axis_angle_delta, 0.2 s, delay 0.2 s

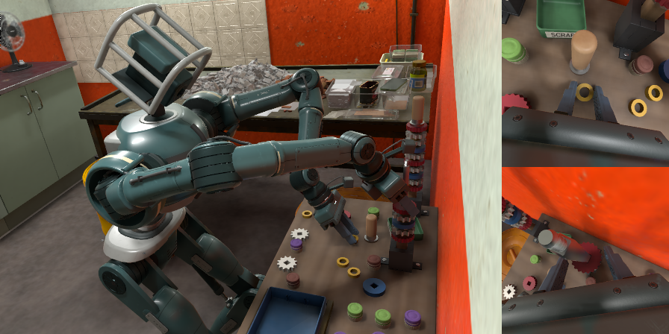R 636 8 181, 45 36 -82, 62 -78 -1, 62. L 509 75 17, 59 0 -80, 0 -100 1, 29. Base. Camera 675 -863 741, -38 80 -46, 92 37 -12

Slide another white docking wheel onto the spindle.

right position: -2.0 -1.5 0.3
left position: 0.0 0.0 -0.1; rotation: 0.05 0.98 -0.18 0.1; gripper: 2.3
base: 0.0 0.0 0.0
